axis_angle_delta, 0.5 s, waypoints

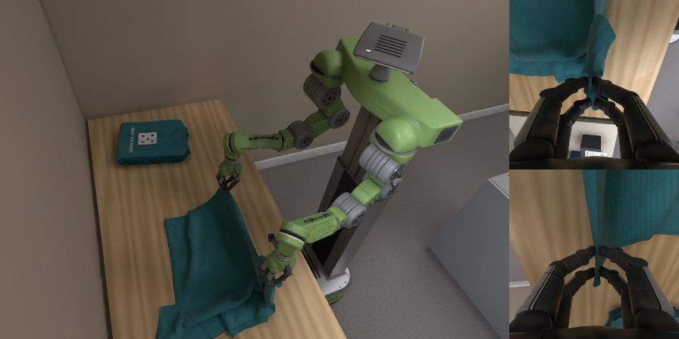R 461 -182 940, 9 0 -100, 100 0 9, 0, tips 19 -3 147, 18 13 147, -18 12 147, -18 -3 145. L 462 302 1015, 9 0 -100, -100 1 -9, 0, tips 19 2 147, 18 -14 147, -18 -7 148, -18 6 145. Base. Camera 795 708 2100, -31 -60 -74, -92 37 8

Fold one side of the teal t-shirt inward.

right position: 0.2 0.2 -0.1; rotation: -0.83 0.56 -0.04 0.2; gripper: 0.0; thumb: 0.0 2.7 -1.7; index: 0.0 -3.9 -2.4; middle: 0.0 -3.8 -2.4; ring: 0.0 3.3 -2.3
left position: 0.2 0.2 -0.2; rotation: -0.79 0.62 0.01 0.2; thumb: 0.0 -2.6 -1.7; index: 0.0 3.9 -2.4; middle: 0.0 4.0 -2.8; ring: 0.0 -3.3 -2.2
base: -0.9 -0.9 0.0
